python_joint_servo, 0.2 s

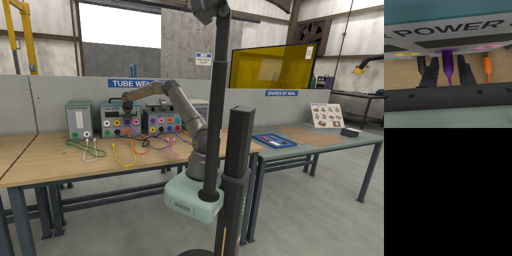R joints 28 50 30 66 -47 50 50, 760 -201 123, 38 -29 -88, -61 -79 0, 31. Torso joints 520. Base. Camera -348 832 530, 46 -84 -28, -87 -50 5
arm.servo_j([0.483, 0.871, 0.521, 1.147, -0.818, 0.865, 0.880])
arm.gripper.move(0.031)
torso.move(0.520)
base.move(0.000, 0.000, 0.000)

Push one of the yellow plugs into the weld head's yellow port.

arm.servo_j([0.489, 0.822, 0.522, 1.207, -0.810, 0.857, 0.900])
